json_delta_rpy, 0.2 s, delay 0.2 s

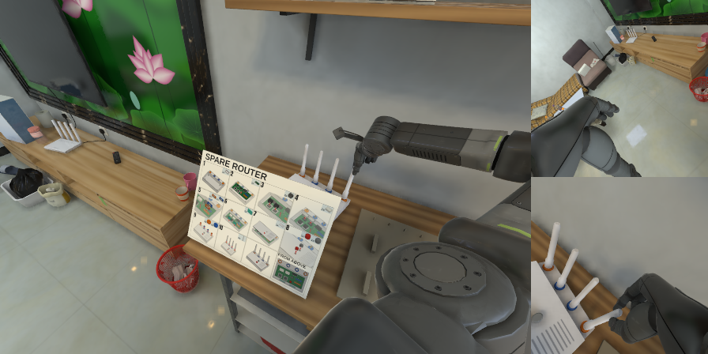R 309 -657 180, 1 -2 -100, 51 -86 2, 2, tips 16 33 124, 17 56 125, 6 45 63, -10 42 56, -22 42 51. L 295 417 426, 0 0 -100, -98 -17 0, 96, tips 15 12 123, 21 -106 124, 4 -106 125, -13 -107 122, -28 -104 102. Base. Head -39 40. Camera 66 -55 638, 58 -48 -66, -63 -77 1

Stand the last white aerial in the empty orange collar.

{"right": {"thumb": {"thumb_x": -7.0, "thumb_y": 3.8, "thumb_z": 0.0}, "index": {"index_x": 6.9, "index_y": -3.9, "index_z": 0.0}, "middle": {"middle_x": 0.0, "middle_y": 0.0, "middle_z": 1.0}, "ring": {"ring_x": 0.1, "ring_y": 0.0, "ring_z": 1.0}}}
